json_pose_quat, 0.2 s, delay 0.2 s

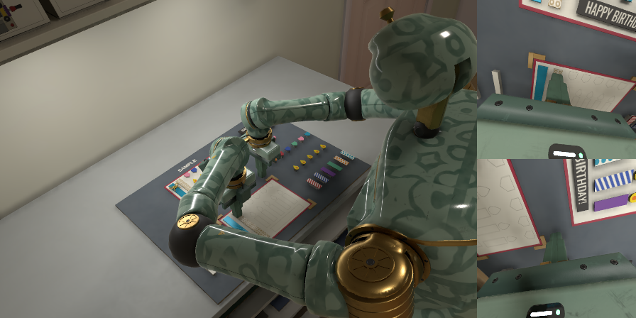R 499 -173 18, 0 0 -100, 97 -26 0, 0. L 484 -10 23, 0 0 -100, -26 -96 0, 0. Base. Camera 35 591 893, 43 -60 -67, -85 -51 -8
{"right": {"position": [0.499, -0.173, 0.018], "rotation": [0.000, 0.793, 0.609, -0.001], "gripper": 0.000}, "left": {"position": [0.484, -0.010, 0.023], "rotation": [0.000, -0.991, 0.133, -0.001], "gripper": 0.000}, "base": [0.000, 0.000, 0.000]}

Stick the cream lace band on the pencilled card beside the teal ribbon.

{"right": {"position": [0.499, -0.174, 0.013], "rotation": [0.001, 0.794, 0.608, -0.005]}, "left": {"position": [0.465, -0.004, 0.032], "rotation": [0.000, -0.991, 0.132, -0.001]}}
